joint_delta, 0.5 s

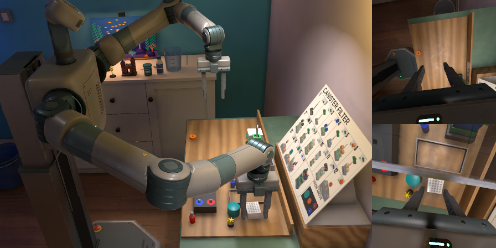R joints 85 39 -98 84 -93 78 -47, 677 -270 836, -1 0 -100, 100 6 -1, 63. L joints 115 40 -108 109 107 -83 -24, 566 199 1049, 0 0 -100, 100 1 0, 63. Torso joints 693. Base. Camera 513 -1119 1720, -5 85 -52, 100 2 -5

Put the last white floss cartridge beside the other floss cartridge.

R498500500498499498499482 B500500500
